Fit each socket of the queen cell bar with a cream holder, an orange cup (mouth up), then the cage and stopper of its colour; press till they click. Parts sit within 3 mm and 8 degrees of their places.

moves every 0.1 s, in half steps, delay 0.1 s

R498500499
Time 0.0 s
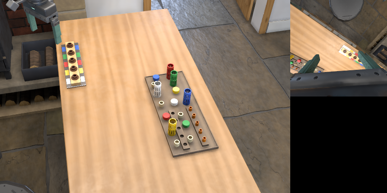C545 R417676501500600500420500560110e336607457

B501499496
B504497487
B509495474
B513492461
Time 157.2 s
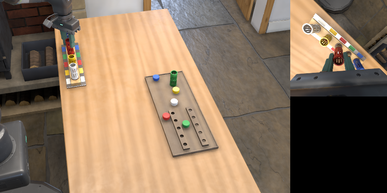C545 R420729558500600500413500549026e381619492

R501498498
hold
R501506498
R499520497
R499528497
R499526497
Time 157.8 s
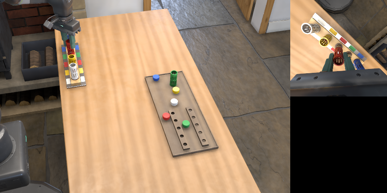C545 R420732558500600500413500549026e381620493

R501522498
R501518498
R499516497
R499512497
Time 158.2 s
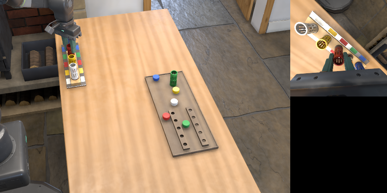C545 R420737559500600500413500549026e382621496

R499510497
R501510498
R501512498
R501514498
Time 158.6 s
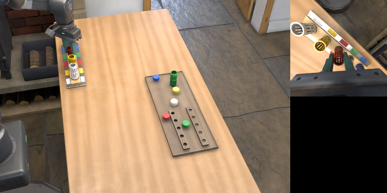C545 R420740558500600500413500549026e382622498

R499518497
R499526497
R501528498
hold
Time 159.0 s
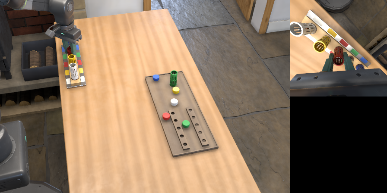C545 R420740558500600500413500549026e383622498

hold
R501516498500500500515
R501506498
R501504498
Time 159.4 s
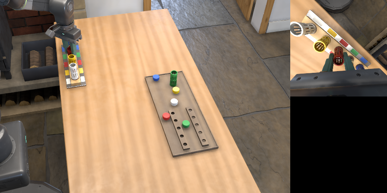C545 R420740558500600500413500549026e383623498

hold
R501502498
hold
hold
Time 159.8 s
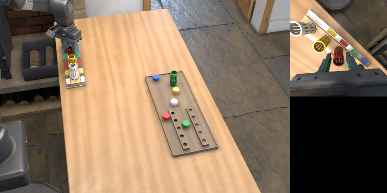C545 R420741559500600500413500549041e383623498

hold
hold
R499478497
R501456498
R506434495
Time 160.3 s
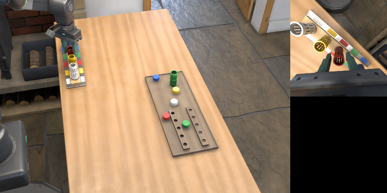C545 R420739559500600500413500549041e382622497

R517426493
R553444483
R588472473
R606490470
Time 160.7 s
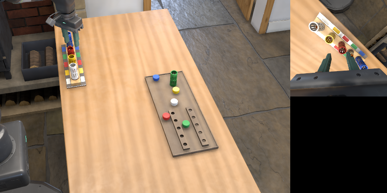C545 R425726557500600500413500549041e383618490

R606498470
R606502468
R604504467
R604506467
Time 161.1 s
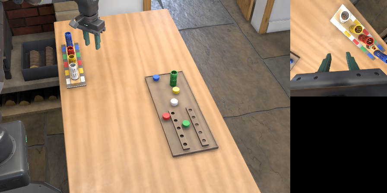C545 R449725550500600500413500549041e394621491

R604506469
R604506467
R604506467
R604508467
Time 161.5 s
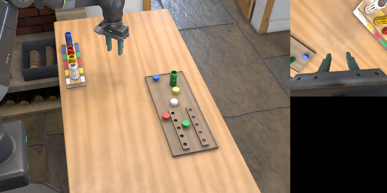C545 R472726543500600500413500549041e407627492

R604508469
R604508469
R604510469
R604510469
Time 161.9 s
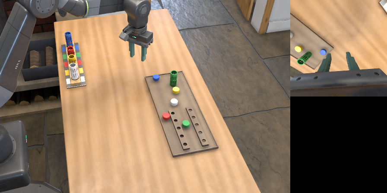C545 R495728536500600500413500549041e421636493

R602510469
R597512471
R587514475
R567514479
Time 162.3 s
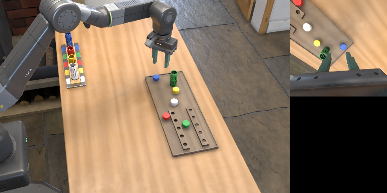C545 R518731530499600500413500549041e436650493

R547514483
R522508490
R506502495
hold
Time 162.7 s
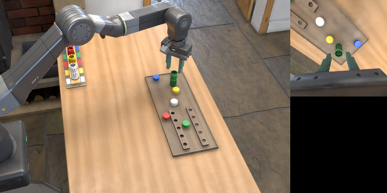C545 R529734526500600500413500549041e444660493

hold
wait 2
R496498499
hold
R498496499
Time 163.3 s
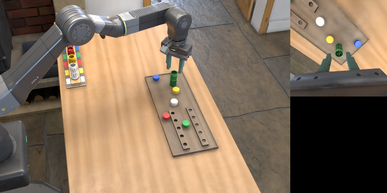C545 R529734526500600500413500549041e444659493

hold
hold
hold
R496534499
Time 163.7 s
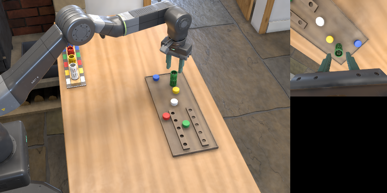C545 R529734527500600500413500549041e444660493

R496564499
R498554499
R499524497
hold
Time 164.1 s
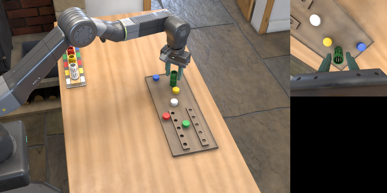C545 R529744527500600500413500549041e445662494

hold
R498498499500500500460
hold
hold
R499498497
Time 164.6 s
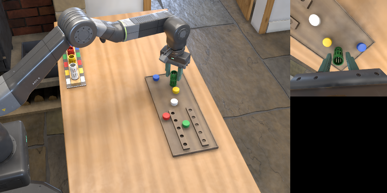C545 R529745527500600500413500549029e445662494

hold
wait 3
R494480500
R484464503
R458460514
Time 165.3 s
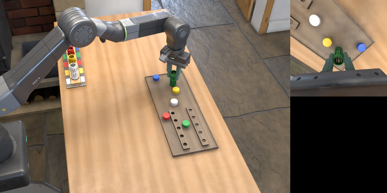C545 R529743527500600500413500549026e445661493

R429466526
R410468535
R401474536
R398480538
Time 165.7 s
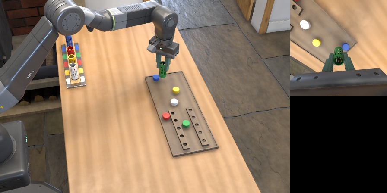C545 R515736532500600500413500549026e435649494

R398482538
R398482538
R398484538
R399486536
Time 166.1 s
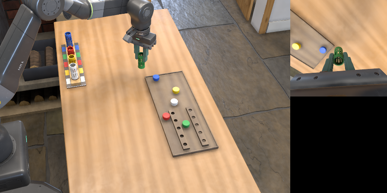C545 R493732541500600500413500549026e420637496

R399486536
R398486538
R396486537
R396488537
